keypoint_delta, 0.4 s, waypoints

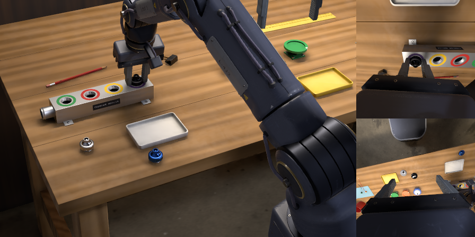R 240 586 1100, 0 100 0, -94 0 -33, 110. L -85 821 1213, -9 97 25, -93 0 -36, 31. Camera 876, 1 61 79, 100 -2 0

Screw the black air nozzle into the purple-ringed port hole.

R500500500500500500500500500 L478500500549501532535501468
